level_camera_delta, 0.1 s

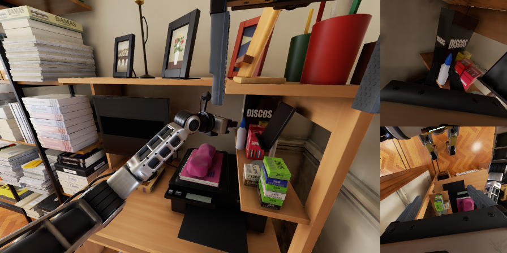R 87 16 130, 0 100 0, -97 0 26, 110. L 155 175 519, 78 21 59, 60 -1 -80, 26. Camera 1315, 0 34 94, 100 0 0

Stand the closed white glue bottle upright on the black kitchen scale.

L524506504501502500500
